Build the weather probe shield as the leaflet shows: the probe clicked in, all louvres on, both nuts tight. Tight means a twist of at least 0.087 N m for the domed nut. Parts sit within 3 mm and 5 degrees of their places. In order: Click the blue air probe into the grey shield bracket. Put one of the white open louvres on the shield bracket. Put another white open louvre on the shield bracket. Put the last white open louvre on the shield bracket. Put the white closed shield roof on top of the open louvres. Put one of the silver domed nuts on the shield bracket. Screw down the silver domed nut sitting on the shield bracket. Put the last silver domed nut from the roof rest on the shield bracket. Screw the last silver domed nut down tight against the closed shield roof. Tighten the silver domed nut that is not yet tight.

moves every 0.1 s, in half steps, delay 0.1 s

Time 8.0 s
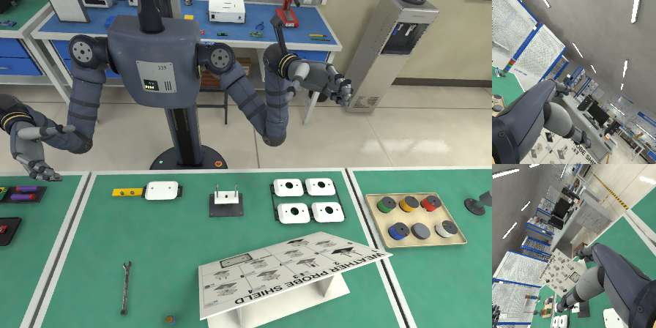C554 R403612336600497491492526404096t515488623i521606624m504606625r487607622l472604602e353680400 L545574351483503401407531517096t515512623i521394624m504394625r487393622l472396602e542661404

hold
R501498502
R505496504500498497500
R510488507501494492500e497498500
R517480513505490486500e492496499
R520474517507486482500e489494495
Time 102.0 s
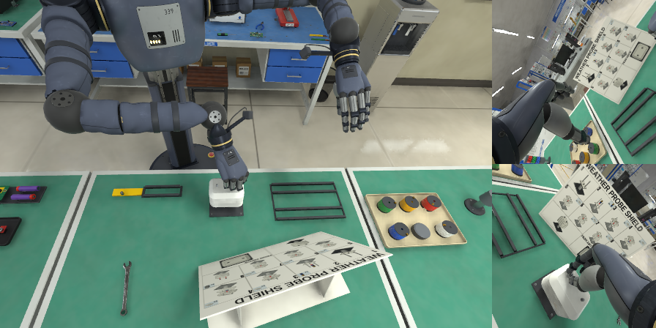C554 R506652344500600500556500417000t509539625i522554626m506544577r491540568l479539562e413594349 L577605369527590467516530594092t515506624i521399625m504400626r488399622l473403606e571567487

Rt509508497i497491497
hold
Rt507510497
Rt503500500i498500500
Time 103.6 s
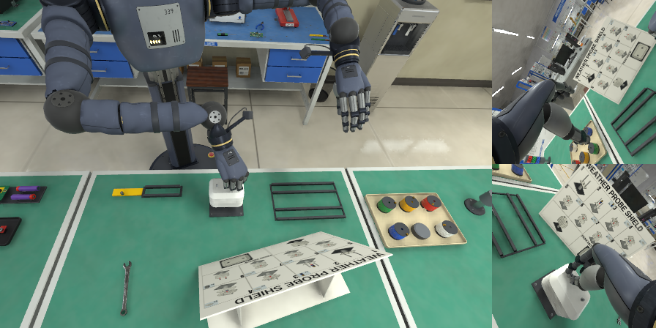C554 R506652344500600500556500417000t507541624i524553626m506544577r491540568l479539562e413594349 L577605369527590467516530594092t515506624i521399625m504400626r488399622l473403606e571567487

Ri497494497
Rt509506498i497493497
Rt509507497i497493496
Ri497492497
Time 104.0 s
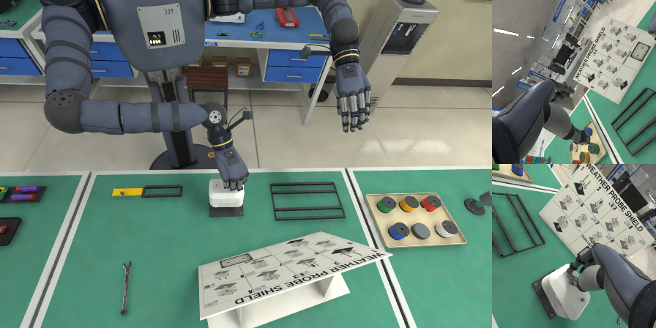C554 R506652344500600500556500417000t510538625i521555626m506544577r491540568l479539562e413594349 L577605369527590467516530594092t515506624i521399625m504400626r488399622l473403606e571567487

Rt508509497i497491497
hold
hold
Rt502498500i499501500
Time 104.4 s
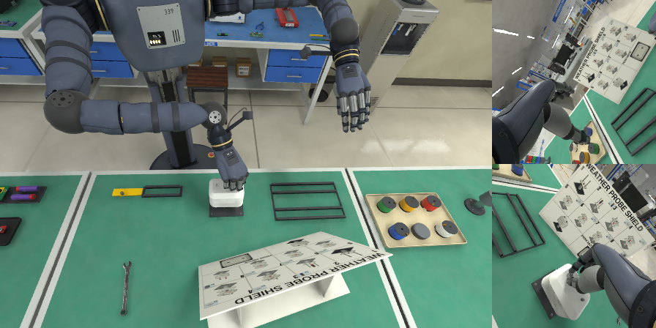C554 R506653344500600500556500417000t514537625i517557626m506544577r491540568l479539562e413594349 L577605369527590467516530594092t515506624i521399625m504400626r488399622l473403606e571567487

Rt502495500i500504500
Rt501495499i500504499
Rt496497499i504502499
Rt491501500i508499500
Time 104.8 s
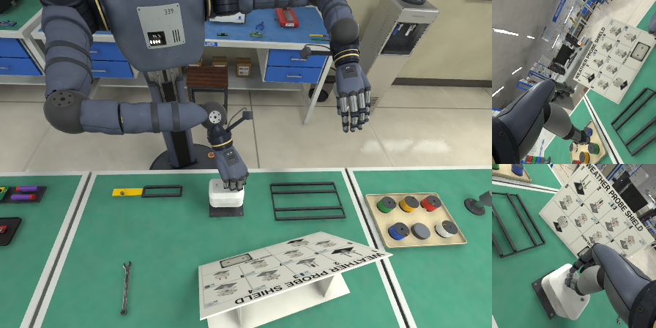C554 R506652344500600500556500417004t517533625i516560626m506544577r491540568l479539562e413594349 L577605369527590467516530594092t515506624i521399625m504400626r488399622l473403606e571567487

Rt488505500i510496500
Rt492507500i507495500
Rt498507500i501494499
Rt505509499i497491498
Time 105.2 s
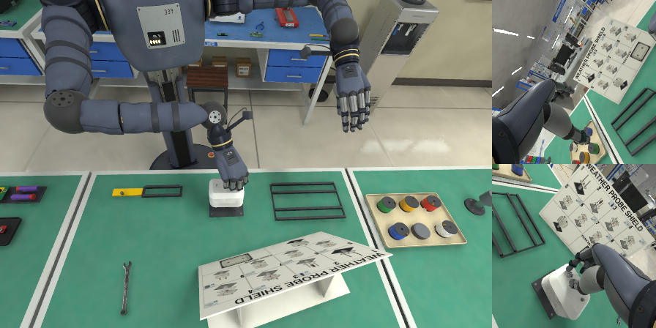C554 R506652344500600500556500417000t505536624i526557626m506544577r491540568l479539562e413594349 L577605369527590467516530594092t515506624i521399625m504400626r488399622l473403606e571567487

Rt508509499i495490498
Rt508505499i496493498
Rt508504499i497494498
Rt508505499i497494497
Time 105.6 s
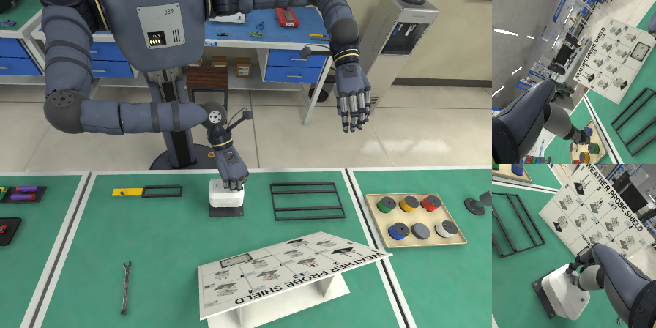C554 R506652344500600500556500417000t508541624i524553626m506544577r491540568l479539562e413594349 L577605369527590467516530594092t515506624i521399625m504400626r488399622l473403606e571567487

Rt508506498
Rt508507498i496493497
Rt509508497
Ri497491497
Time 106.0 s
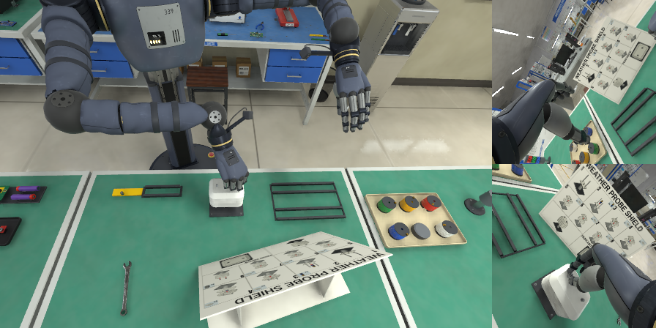C554 R506652344500600500556500417000t510538625i521555626m506544577r491540568l479539562e413594349 L577605369527590467516530594092t515506624i521399625m504400626r488399622l473403606e571567487

hold
Rt507510497
Rt503499500i499500500
Rt502496500i499503500
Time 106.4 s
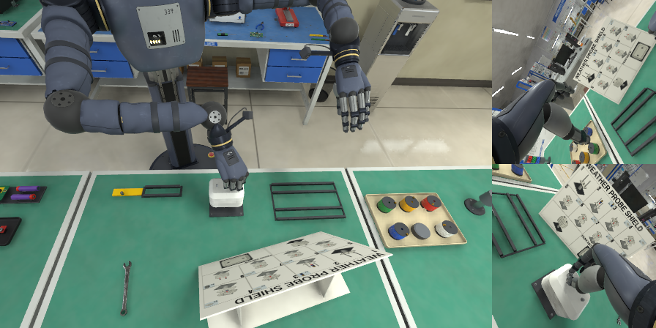C554 R506652344500600500556500417000t515537625i516557627m506544577r491540568l479539562e413594349 L577605369527590467516530594092t515506624i521399625m504400626r488399622l473403606e571567487

Rt501495499i499504499
Rt498497499i502503499
Rt492499500i506501500
Rt489503500i510497500
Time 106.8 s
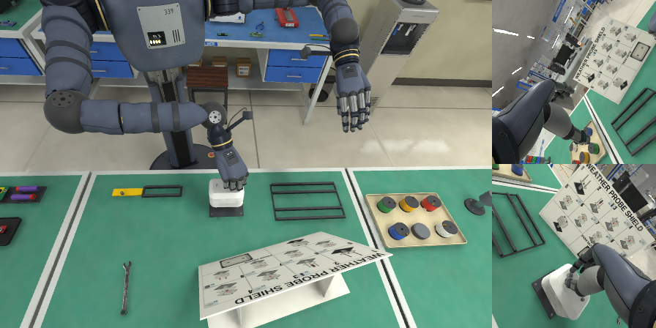C554 R506652344500600500556500417005t517532624i516560626m506544577r491540568l479539562e413594349 L577605369527590467516530594092t515506624i521399625m504400626r488399622l473403606e571567487

Rt489506500i509495500
Rt496507500i504494499
Rt503508500i498492499
Rt508510499i495490498
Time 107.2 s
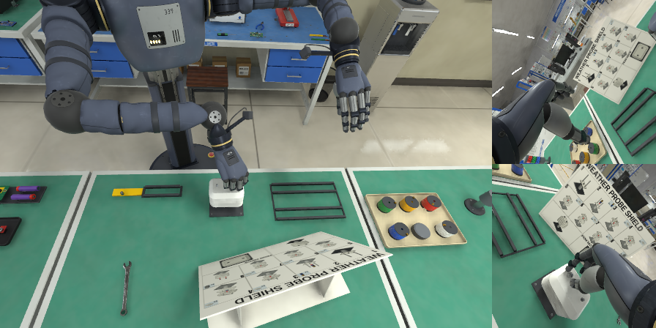C554 R506652344500600500556500417000t504537624i527556626m506544577r491540568l479539562e413594349 L577605369527590467516530594092t515506624i521399625m504400626r488399622l473403606e571567487

Rt509506499i496493498
Ri497494498
Rt508505499
Rt508506498i497493497
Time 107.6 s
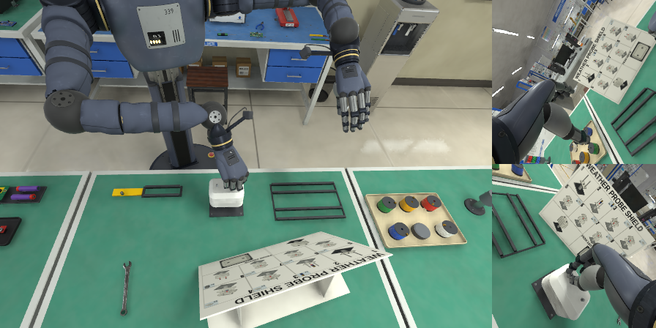C554 R506652344500600500556500417000t508540625i523553626m506544577r491540568l479539562e413594349 L577605369527590467516530594092t515506624i521399625m504400626r488399622l473403606e571567487

Rt508506498i496493497
Rt508507497
Rt508508497i497491496
hold
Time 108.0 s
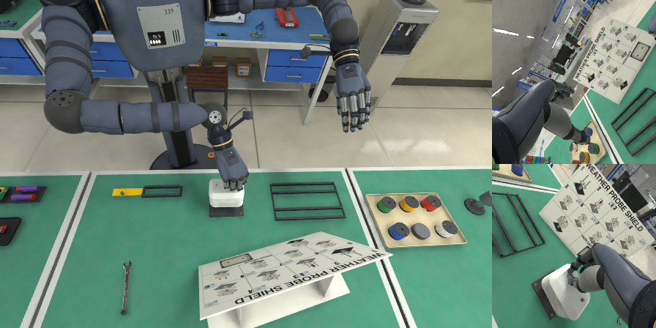C554 R506652344500600500556500417000t511537625i519556626m506544577r491540568l479539562e413594349 L577605369527590467516530594092t515506624i521399625m504400626r488399622l473403606e571567487

Rt507510497
Rt504500500i499500500
Rt503498500i499502500
Rt502495500i499504500
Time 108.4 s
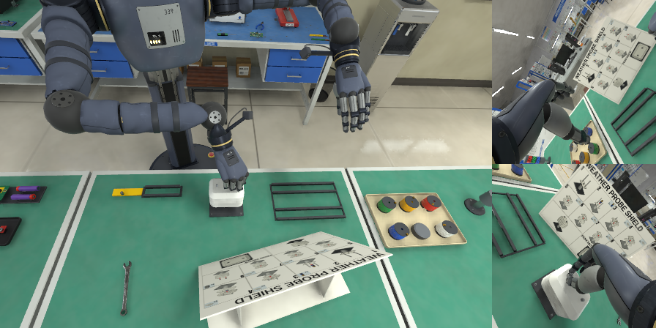C554 R506653344500600500556500417000t516536625i516557626m506544577r491540568l479539562e413594349 L577605369527590467516530594092t515506624i521399625m504400626r488399622l473403606e571567487

Rt499496500
Rt494498500i504502500
Rt490502500i509498500
Rt489505500i511495500
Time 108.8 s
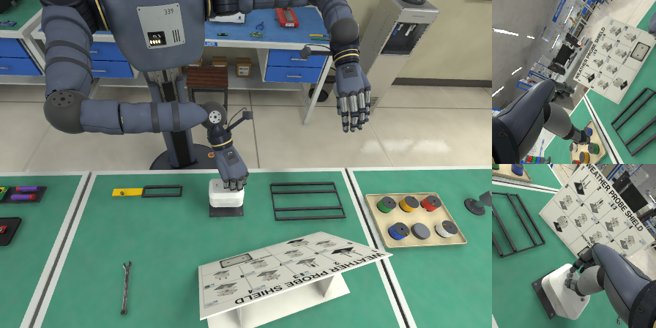C554 R506652344500600500556500417006t515532625i516561626m506544577r491540568l479539562e413594349 L577605369527590467516530594092t515506624i521399625m504400626r488399622l473403606e571567487

Rt493506499i506494499
Rt500508499i500493499
Rt506509499i496491498
Rt508509499i495490498
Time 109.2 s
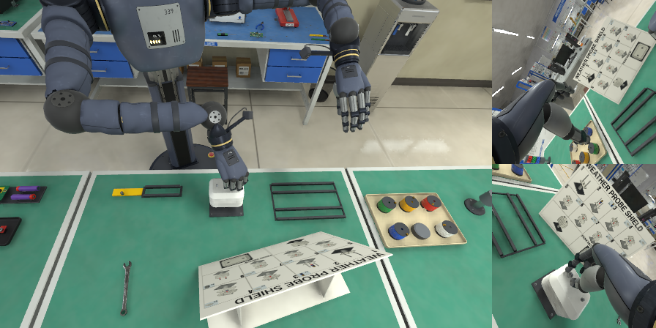C554 R506652344500600500556500417000t505538624i526554626m506544577r491540568l479539562e413594349 L577605369527590467516530594092t515506624i521399625m504400626r488399622l473403606e571567487

Rt508505500i496494498
Rt508504499
Rt508505498
Rt509507498i498494497
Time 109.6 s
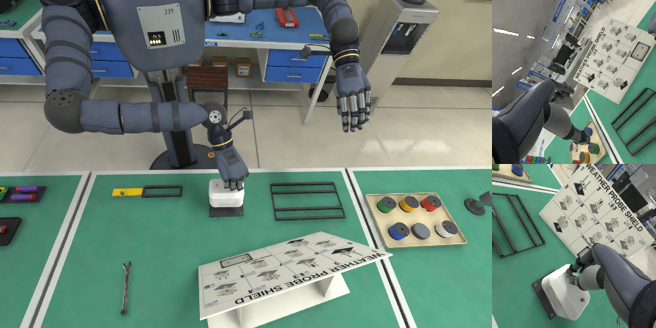C554 R506652344500600500556500417000t508539625i522553626m506544577r491540568l479539562e413594349 L577605369527590467516530594092t515506624i521399625m504400626r488399622l473403606e571567487

Rt509508498i497494497
R497502502t509509497i496494496
Rt509509497
Rt509510496i499492496
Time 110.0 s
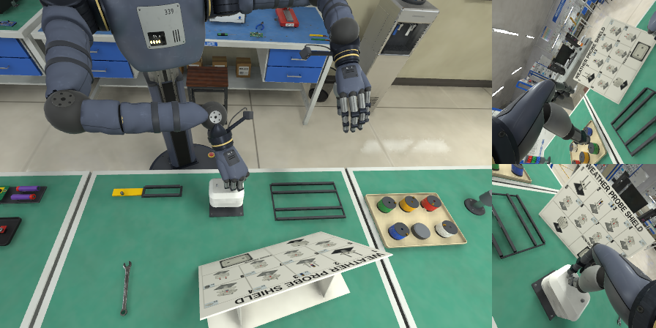C554 R507652344500600500556500417000t510537625i519555627m506544577r491540568l479539562e413594349 L577605369527590467516530594092t515506624i521399625m504400626r488399622l473403606e571567487

hold
Rt503498500i500501500
Rt502495500i499504500
Rt501495500i499504500
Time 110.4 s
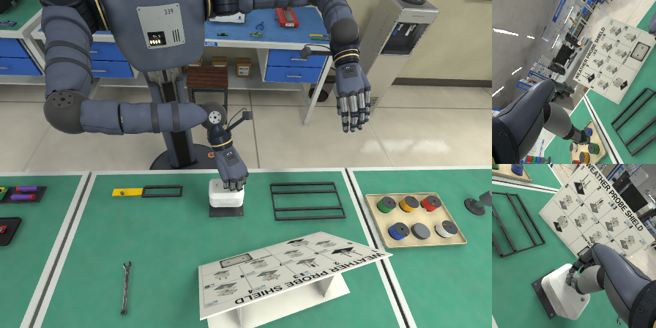C554 R506653344500600500556500417000t516536624i516557626m506544577r491540568l479539562e413594349 L577605369527590467516530594092t515506624i521399625m504400626r488399622l473403606e571567487

Rt496497500i502502500
Rt491501500i507500500
Rt488504500i510496500
Rt490506500i508495500
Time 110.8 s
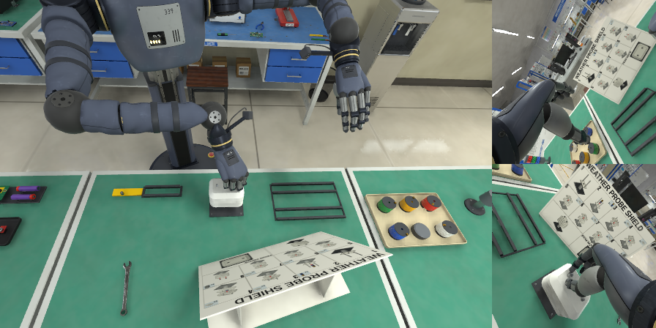C554 R506653344500600500556500417006t513532625i519560626m506544577r491540568l479539562e413594349 L577605369527590467516530594092t515506624i521399625m504400626r488399622l473403606e571567487

Rt497507500i503494499
Rt505509499i498492498
Rt509510498i495490497
Rt509505499i496493498
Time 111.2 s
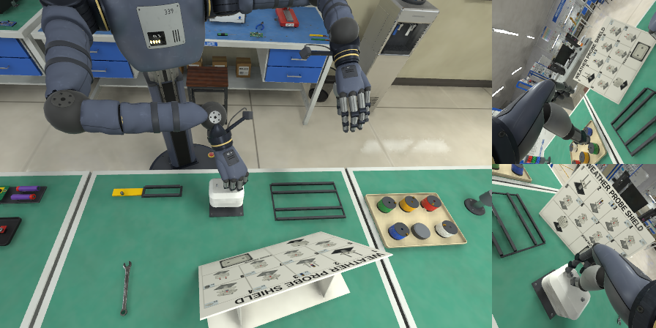C554 R506653344500600500556500417000t506540624i526554625m506544577r491540568l479539562e413594349 L577605369527590467516530594092t515506624i521399625m504400626r488399622l473403606e571567487

hold
Ri497494498
Rt508506498i497493497
Rt508506498i496493497
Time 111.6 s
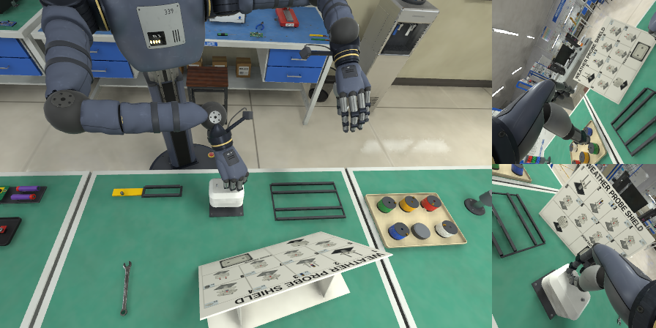C554 R506653344500600500556500417000t509539625i523554626m506544577r491540568l479539562e413594349 L577605369527590467516530594092t515506624i521399625m504400626r488399622l473403606e571567487

Rt509507497
Rt508508497i497491497
Rt507509497
Rt506510497
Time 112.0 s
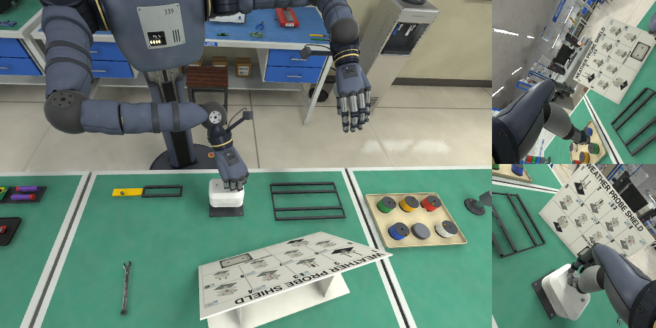C554 R506653344500600500556500417000t513537624i518556626m506544577r491540568l479539562e413594349 L577605369527590467516530594092t515506624i521399625m504400626r488399622l473403606e571567487

Rt503500500i499500500
Rt502497500i499503500
Rt502495500i499504500
Rt499496500i501503499
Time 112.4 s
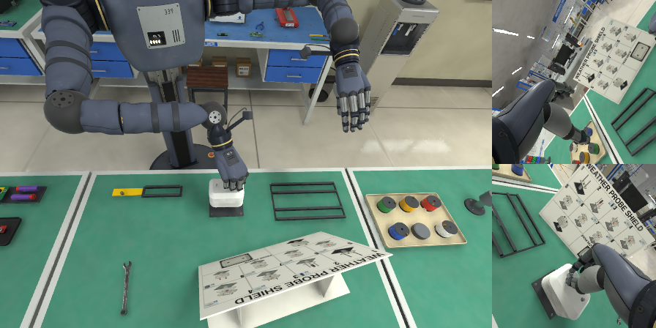C554 R506653344500600500556500417001t516535625i516558627m506544577r491540568l479539562e413594349 L577605369527590467516530594092t515506624i521399625m504400626r488399622l473403606e571567487

Rt493498500i505501499
Rt489503500i509498500
Rt489506500i509495500
Rt495507500i506494500
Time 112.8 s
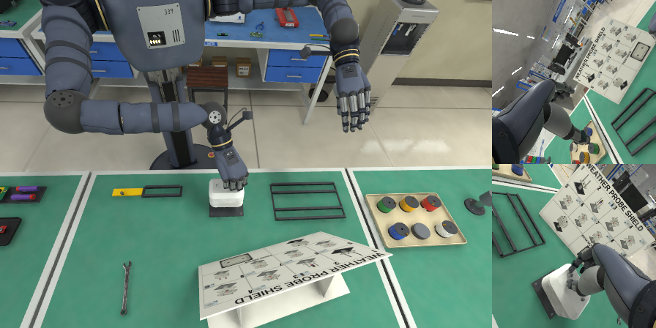C554 R506653344500600500556500417005t510532625i521560626m506544577r491540568l479539562e413594349 L577605369527590467516530594092t515506624i521399625m504400626r488399622l473403606e571567487

Rt502508499i500492499
Rt507509499i495490498
Rt508509498i495490497
Rt508504499i496494498
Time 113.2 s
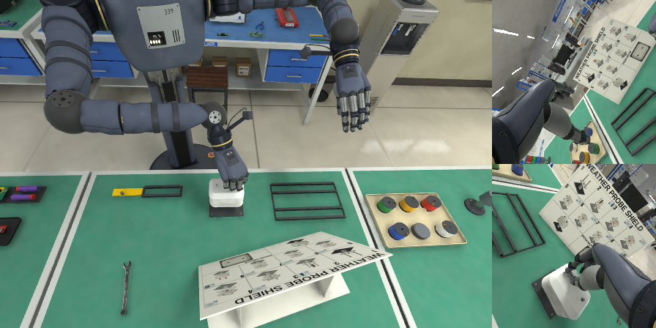C554 R506653344500600500556500417000t507540625i526553626m506544577r491540568l479539562e413594349 L577605369527590467516530594092t515506624i521399625m504400626r488399622l473403606e571567487

hold
Rt508505499i497494497
Rt508506498i497493497
Rt508507497
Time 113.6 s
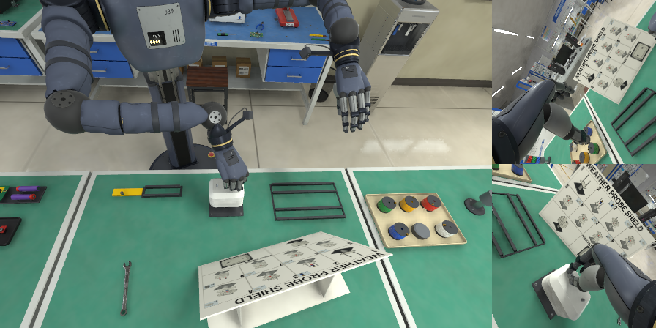C554 R506653344500600500556500417000t509539625i522554626m506544577r491540568l479539562e413594349 L577605369527590467516530594092t515506624i521399625m504400626r488399622l473403606e571567487

Rt508508497i497491496
Rt508509497
hold
Ri500490497
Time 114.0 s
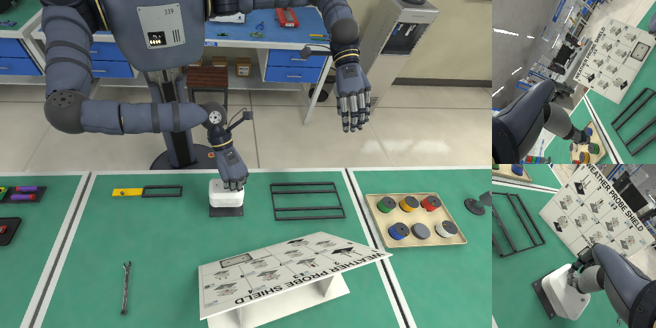C554 R506653344500600500556500417000t513537625i517556626m506544577r491540568l479539562e413594349 L577605369527590467516530594092t515506624i521399625m504400626r488399622l473403606e571567487

Rt503498500i499502500
Rt502495500i499504500
Rt500495500
Rt495497500i503502500
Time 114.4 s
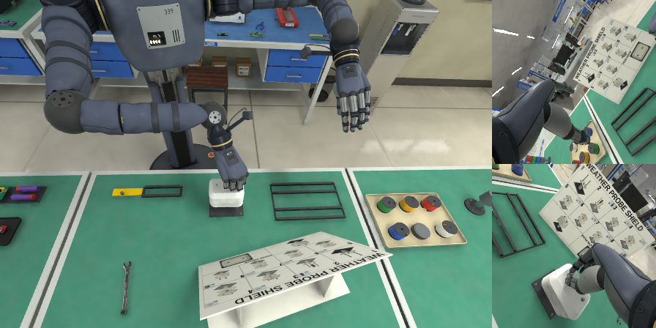C554 R506653344500600500556500417002t517534625i516559626m506544577r491540568l479539562e413594349 L577605369527590467516530594092t515506624i521399625m504400626r488399622l473403606e571567487

Rt491501500i508499500
Rt489505500i511496500
Rt492506500i507494500
Rt499507499i502493499
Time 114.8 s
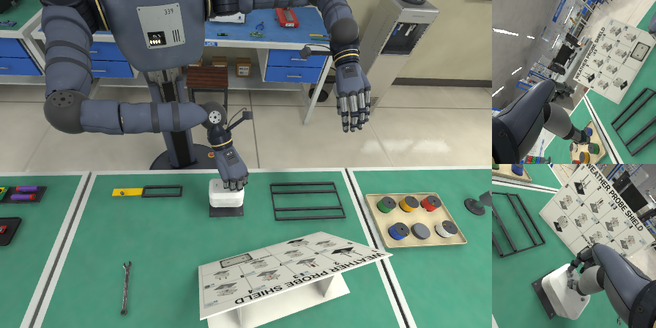C554 R506653344500600500556500417003t508533625i524559626m506544577r491540568l479539562e413594349 L577605369527590467516530594092t515506624i521399625m504400626r488399622l473403606e571567487

Rt505509499i496491498
Rt508510498i495490497
Rt508505499i496494498
hold
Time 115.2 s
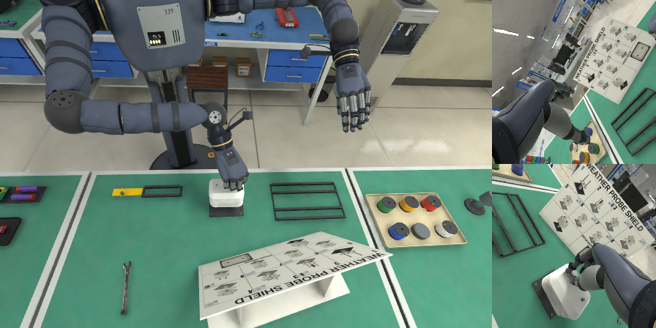C554 R506653344500600500556500417000t507541624i524553626m506544577r491540568l479539562e413594349 L577605369527590467516530594092t515506624i521399625m504400626r488399622l473403606e571567487

Rt508505499
Rt508506498i497493497
Rt508507498i496493497
Rt508507497
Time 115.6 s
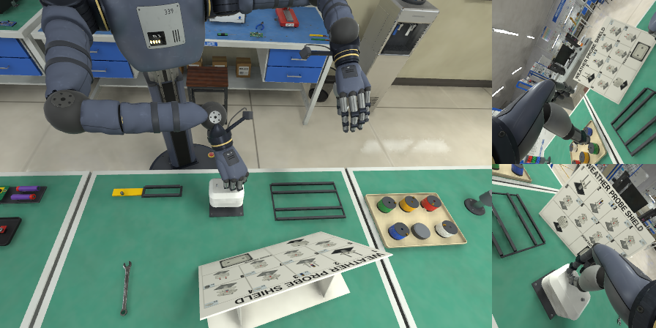C554 R506653344500600500556500417000t509539625i522554626m506544577r491540568l479539562e413594349 L577605369527590467516530594092t515506624i521399625m504400626r488399622l473403606e571567487

Rt508508497i497491496
Rt508509497
hold
Rt503499500i499500500
